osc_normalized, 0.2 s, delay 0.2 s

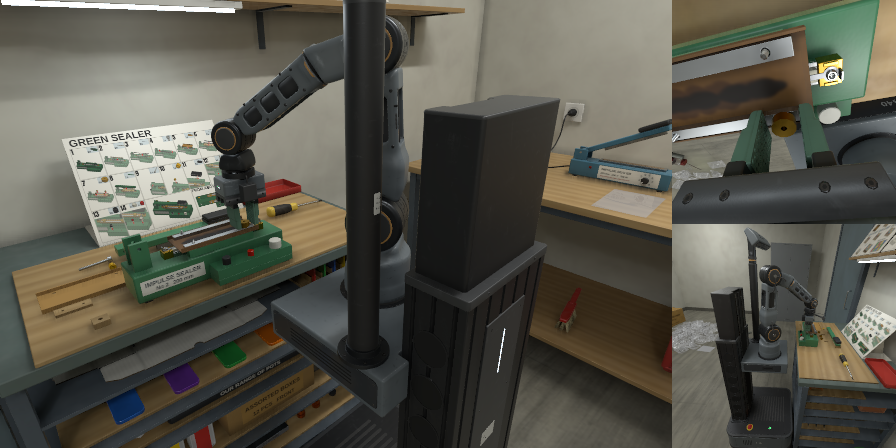R 320 156 119, 0 0 -100, -7 -100 0, 31. Base. Camera -452 576 467, 68 -62 -39, -68 -74 -2

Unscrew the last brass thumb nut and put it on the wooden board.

[0.002, 0.002, -0.001, 0.011, 0.007, -0.076, 0.72, 0.000, 0.000, 0.000]
